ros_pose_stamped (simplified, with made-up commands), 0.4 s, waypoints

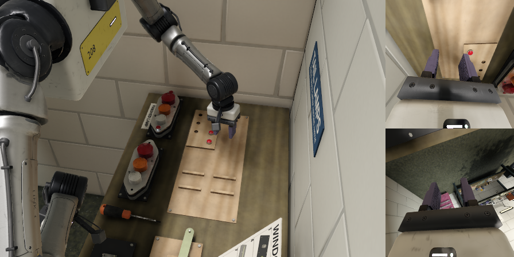R -3 -283 186, -29 -31 -90, 7 -95 31, 44. L 336 240 123, 10 -9 -99, -96 25 -12, 44. Camera 423 -656 1010, -15 70 -70, 98 20 -1
right_pose: {position: {x: -0.0030, y: -0.2825, z: 0.1862}, orientation: {x: 0.975, y: 0.011, z: -0.153, w: 0.160}}
right_gripper: {position: 0.0440}
left_pose: {position: {x: 0.3362, y: 0.2399, z: 0.1234}, orientation: {x: -0.609, y: 0.791, z: -0.065, w: 0.014}}
left_gripper: {position: 0.0441}

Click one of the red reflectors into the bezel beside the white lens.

right_pose: {position: {x: -0.0028, y: -0.2826, z: 0.1863}, orientation: {x: 0.975, y: 0.011, z: -0.152, w: 0.160}}
left_pose: {position: {x: 0.2775, y: 0.3219, z: 0.0890}, orientation: {x: -0.712, y: 0.702, z: -0.001, w: 0.003}}
